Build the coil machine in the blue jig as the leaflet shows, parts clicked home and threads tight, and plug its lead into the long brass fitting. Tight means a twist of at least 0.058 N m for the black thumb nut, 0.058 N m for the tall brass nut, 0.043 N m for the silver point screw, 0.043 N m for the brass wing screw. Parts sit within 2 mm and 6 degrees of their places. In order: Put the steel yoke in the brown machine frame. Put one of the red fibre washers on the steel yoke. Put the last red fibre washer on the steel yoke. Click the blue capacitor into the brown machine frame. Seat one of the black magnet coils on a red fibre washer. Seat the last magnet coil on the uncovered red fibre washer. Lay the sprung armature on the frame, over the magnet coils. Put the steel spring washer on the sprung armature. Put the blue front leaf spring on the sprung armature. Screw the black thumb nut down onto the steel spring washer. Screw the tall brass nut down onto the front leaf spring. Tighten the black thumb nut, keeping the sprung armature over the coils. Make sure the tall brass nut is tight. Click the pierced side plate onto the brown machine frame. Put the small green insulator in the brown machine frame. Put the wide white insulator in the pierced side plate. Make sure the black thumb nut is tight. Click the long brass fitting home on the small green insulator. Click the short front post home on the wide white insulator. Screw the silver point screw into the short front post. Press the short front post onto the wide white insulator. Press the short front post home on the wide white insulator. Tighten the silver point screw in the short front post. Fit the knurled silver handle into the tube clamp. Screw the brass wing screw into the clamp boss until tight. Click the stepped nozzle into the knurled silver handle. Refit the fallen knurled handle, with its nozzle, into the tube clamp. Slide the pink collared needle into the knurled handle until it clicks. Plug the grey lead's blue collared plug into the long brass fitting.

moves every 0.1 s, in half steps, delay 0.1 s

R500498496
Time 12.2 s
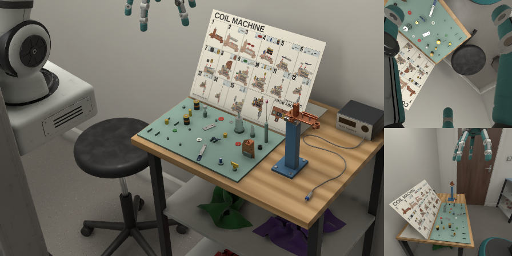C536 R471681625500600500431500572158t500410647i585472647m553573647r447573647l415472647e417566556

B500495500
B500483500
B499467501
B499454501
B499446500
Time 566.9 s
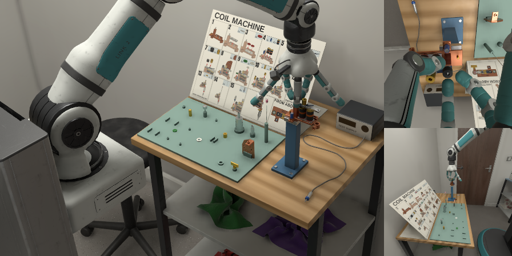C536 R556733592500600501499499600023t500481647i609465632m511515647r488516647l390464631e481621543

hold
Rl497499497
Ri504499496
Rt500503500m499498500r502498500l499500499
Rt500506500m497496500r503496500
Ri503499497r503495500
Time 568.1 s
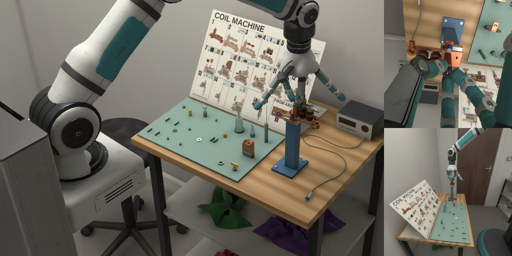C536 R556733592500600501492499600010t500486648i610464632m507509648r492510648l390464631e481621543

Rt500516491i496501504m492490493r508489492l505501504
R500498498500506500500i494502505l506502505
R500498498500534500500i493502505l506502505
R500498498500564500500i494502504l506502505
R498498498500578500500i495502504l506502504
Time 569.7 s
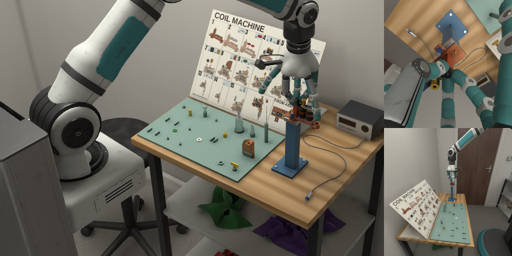C536 R556733592500600500573500568009t500488647i594470643m508510647r492511648l410471644e480621543

Rt500499500m500501500r500500499
Rm501501500r499500500
Rt500497499m502502499r498502499
Rt500493499i506498496m504505499r496505499l494498496
R500498498t500494499i511496492m503504500l487496492
Rt500497500i512496491r498503500l487496492
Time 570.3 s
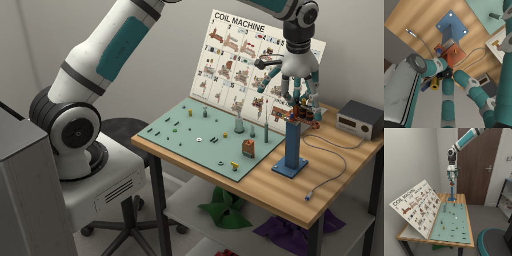C536 R556733592500600500573500568021t500481647i600468639m511514646r489515646l402468640e480621543

R500498498500494500500i510496492l488496492
R498498498500466500500i507498495r500499500l492497493
R498498498500436500500i505498496
R500498498500422500500i503499497l496499496
R500498498500420500500i502499498
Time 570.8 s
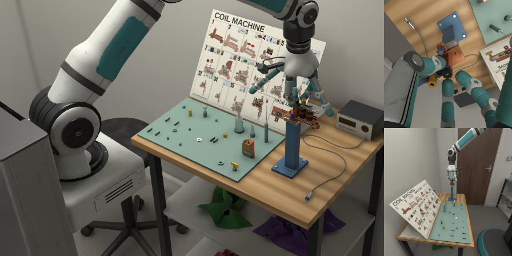C536 R556733592500600500549500587023t500481647i611464631m512515647r488516647l391464633e480621543

R500498498500420500500l497500498
R498498498502424500500
R498498498502452500500l496499496
R500498498500482500500
R500498498l498499498
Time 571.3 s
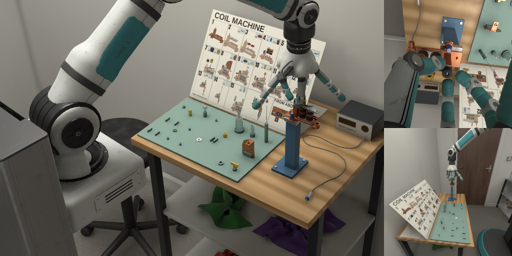C536 R556733592500600501492499600022t500481647i613463629m512515647r488515646l389464631e481621543

hold
R498498498500500498500
R498498498500492498500
R498498498500486500500
R500498498500482500500
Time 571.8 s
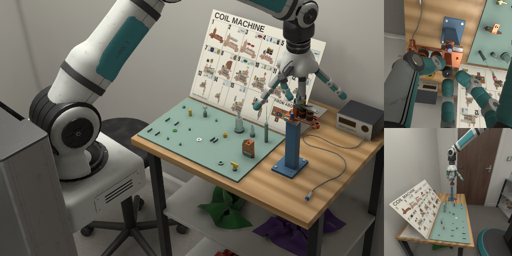C536 R556733592500600500486500599022t500481647i613463629m512515647r488515646l387463629e480621543

R500498496500482500500
hold
hold
hold
R500498498500496500500
R500498498500490500500
